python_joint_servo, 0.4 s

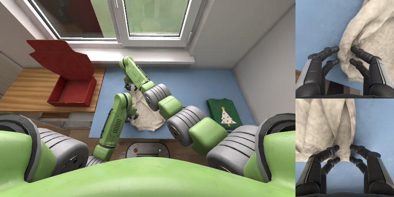R joints -33 47 11 28 147 105 90, 576 122 18, 0 0 -100, 0 100 0, 25, tips 19 -21 147, 18 21 147, -18 21 147, -18 -20 147. L joints -18 -47 63 89 132 131 -95, 330 120 19, 0 0 -100, 43 -90 0, 28, tips 19 22 147, 18 -22 146, -18 -21 146, -18 21 146. Torso joints 670. Base. Head 0 62. Camera 97 2 738, 47 0 -88, 0 -100 0
right.servo_j([-0.572, 0.822, 0.196, 0.496, 2.566, 1.827, 1.565])
right.gripper.move(0.025)
right.move_thumb(0.019, -0.021, 0.147)
right.move_index(0.018, 0.021, 0.147)
right.move_middle(-0.018, 0.021, 0.147)
right.move_ring(-0.018, -0.020, 0.147)
left.servo_j([-0.307, -0.829, 1.093, 1.560, 2.306, 2.290, -1.656])
left.gripper.move(0.028)
left.move_thumb(0.019, 0.022, 0.147)
left.move_index(0.018, -0.022, 0.146)
left.move_middle(-0.018, -0.021, 0.146)
left.move_ring(-0.018, 0.021, 0.146)
torso.move(0.670)
base.move(0.000, 0.000, 0.000)
head.move(0.000, 1.082)

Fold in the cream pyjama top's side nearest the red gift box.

right.servo_j([-0.572, 0.835, 0.177, 0.488, 2.575, 1.807, 1.575])
right.gripper.move(0.024)
right.move_thumb(0.019, -0.018, 0.146)
right.move_index(0.018, 0.019, 0.147)
right.move_middle(-0.018, 0.020, 0.147)
left.servo_j([-0.306, -0.825, 1.080, 1.559, 2.315, 2.277, -1.648])
left.gripper.move(0.027)
left.move_thumb(0.018, 0.021, 0.147)
left.move_index(0.018, -0.021, 0.147)
